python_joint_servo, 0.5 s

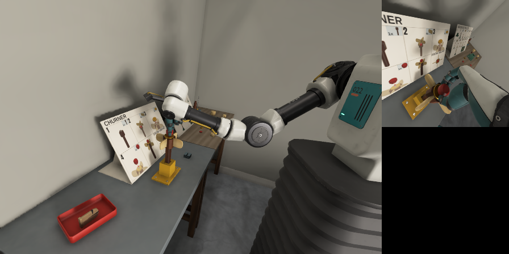R joints 47 -11 60 -45 -102 78, 590 -238 234, 1 1 -100, 13 -99 -1, 24, tips 14 27 124, 24 67 125, 6 65 125, -10 43 56, -22 42 51. Torso joints 443. Base. Camera 475 472 563, 3 -92 -38, -99 -8 11
arm.servo_j([0.815, -0.188, 1.047, -0.792, -1.776, 1.369])
arm.gripper.move(0.024)
arm.move_thumb(0.014, 0.027, 0.124)
arm.move_index(0.024, 0.067, 0.125)
arm.move_middle(0.006, 0.065, 0.125)
arm.move_ring(-0.010, 0.043, 0.056)
arm.move_little(-0.022, 0.042, 0.051)
torso.move(0.443)
base.move(0.000, 0.000, 0.000)

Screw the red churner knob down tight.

arm.servo_j([1.068, -0.163, 0.570, -0.665, -1.951, 1.991])
arm.gripper.move(0.023)
arm.move_thumb(0.014, 0.026, 0.124)
arm.move_middle(0.006, 0.066, 0.125)
arm.move_ring(-0.010, 0.044, 0.055)
arm.move_little(-0.021, 0.041, 0.052)
